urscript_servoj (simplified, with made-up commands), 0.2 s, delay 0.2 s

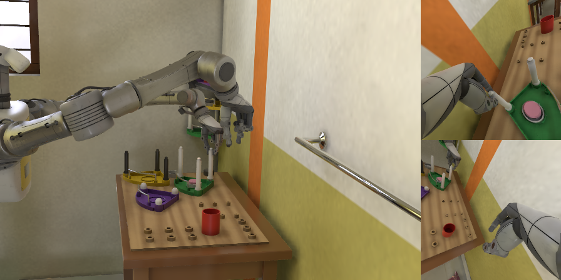R joints 98 73 -71 75 113 -73 -13, 729 -364 341, 0 0 -100, 77 64 0, 17, tips 15 27 134, 17 75 135, 7 47 80, -11 43 71. L joints 80 56 -64 73 101 -60 -13, 801 253 152, -1 -4 -100, -70 71 -2, 3, tips 16 -37 134, 17 -63 135, 7 -48 68, -11 -47 60. Torso joints 555. Base. Camera 364 -1765 663, 20 95 -22, 98 -20 3
right: servoj([1.7184, 1.2655, -1.2355, 1.3159, 1.9730, -1.2775, -0.2196])
right: rq_move(212)
right: set_thumb([0.015, 0.027, 0.134])
right: set_index([0.017, 0.075, 0.135])
right: set_middle([0.007, 0.047, 0.080])
right: set_ring([-0.011, 0.043, 0.071])
left: servoj([1.3961, 0.9746, -1.1130, 1.2786, 1.7620, -1.0440, -0.2235])
left: rq_move(249)
left: set_thumb([0.016, -0.037, 0.134])
left: set_index([0.017, -0.063, 0.135])
left: set_middle([0.007, -0.048, 0.068])
left: set_ring([-0.011, -0.047, 0.060])
set_torso([0.555])
set_base([0.000, 0.000, 0.0000])

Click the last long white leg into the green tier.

right: rq_move(214)
right: set_thumb([0.015, 0.028, 0.134])
right: set_index([0.017, 0.074, 0.135])
right: set_ring([-0.011, 0.044, 0.070])
left: servoj([1.3910, 0.9730, -1.1132, 1.2783, 1.7593, -1.0395, -0.2245])
left: rq_move(255)
left: set_thumb([0.022, -0.063, 0.123])
left: set_index([0.022, -0.038, 0.124])
set_base([0.000, 0.000, -0.0001])
